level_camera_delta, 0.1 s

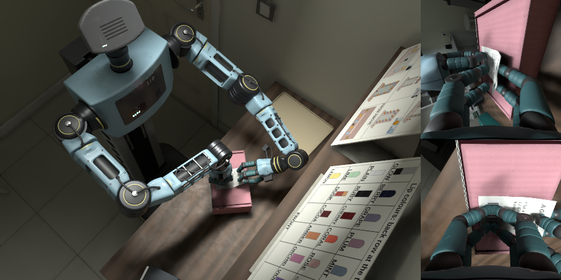R 24 1225 478, 4 100 0, 100 -4 9, 0, tips 19 -3 129, 19 6 129, -19 4 129, -19 -5 129. L 101 1204 478, -83 56 -5, 56 83 1, 10, tips 18 17 130, 19 -9 129, -19 -9 129, -19 14 130. Base. Camera 2151, -1 89 46, 100 1 0

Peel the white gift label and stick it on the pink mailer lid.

R499507499500500501500t500520488i500469480m500469479r500531480 L501501499500500500505t500502501i500497502m500496501r500503501 B500500500
